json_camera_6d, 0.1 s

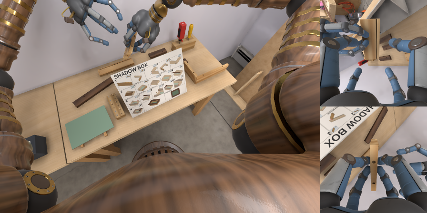R -144 -315 614, -66 27 70, -47 -87 -11, 23, tips 0 -21 178, 21 2 178, 2 21 177, -20 -2 177. L -235 -375 590, 70 35 62, -56 81 18, 114, tips 0 66 179, 67 0 179, 0 -67 179, -66 0 178. Base. Camera 745, 0 -42 -91
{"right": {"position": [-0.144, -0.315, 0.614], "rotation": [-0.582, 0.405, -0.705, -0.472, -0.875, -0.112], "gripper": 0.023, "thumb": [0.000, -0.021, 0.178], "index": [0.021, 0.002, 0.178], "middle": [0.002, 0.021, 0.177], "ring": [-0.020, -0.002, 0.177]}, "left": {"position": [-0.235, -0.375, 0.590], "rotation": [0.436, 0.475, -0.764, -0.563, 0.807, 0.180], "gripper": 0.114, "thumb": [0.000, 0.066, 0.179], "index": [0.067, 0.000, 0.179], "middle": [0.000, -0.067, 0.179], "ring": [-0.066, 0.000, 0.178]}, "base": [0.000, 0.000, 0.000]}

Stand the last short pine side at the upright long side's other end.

{"right": {"position": [-0.114, -0.342, 0.626], "rotation": [-0.584, 0.403, -0.705, -0.469, -0.876, -0.113], "gripper": 0.008, "thumb": [0.002, -0.009, 0.171], "index": [0.002, -0.010, 0.167], "middle": [-0.009, 0.006, 0.168], "ring": [-0.006, 0.009, 0.170]}, "left": {"position": [-0.235, -0.375, 0.590], "rotation": [0.437, 0.475, -0.764, -0.563, 0.807, 0.179], "gripper": 0.114, "thumb": [0.000, 0.066, 0.179], "index": [0.067, 0.000, 0.179], "middle": [0.000, -0.067, 0.179], "ring": [-0.067, 0.000, 0.178]}, "base": [0.000, 0.000, 0.000]}
